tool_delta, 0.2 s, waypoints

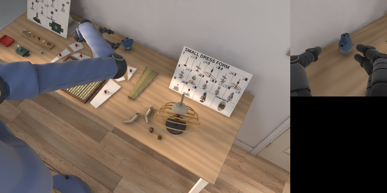R -211 1204 1216, 74 52 43, 40 17 -90, 90, tips 0 -57 177, 15 56 178, -15 56 178. Base. Camera 2087, 0 85 53, 100 0 0

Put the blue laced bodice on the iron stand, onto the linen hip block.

R495492501475498501501i500500500m500500500 B500500500
